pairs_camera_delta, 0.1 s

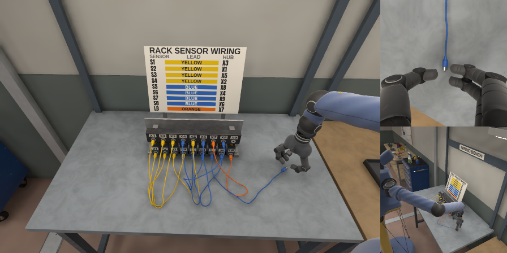R 456 177 972, 1 72 69, -59 -56 59, 23, tips 0 -23 158, 15 22 160, -15 22 160. Base. Camera 853, 0 -72 -70

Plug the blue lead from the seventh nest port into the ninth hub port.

position x=-15 y=+22 z=+13 rotation rx=+0.1 ry=-0.6 rz=-0.5 grip=-1 index index_x=+0 index_y=+0 index_z=+0 middle middle_x=+0 middle_y=+0 middle_z=+0 | base forward=+0 left=+0 turn_left=+0.0
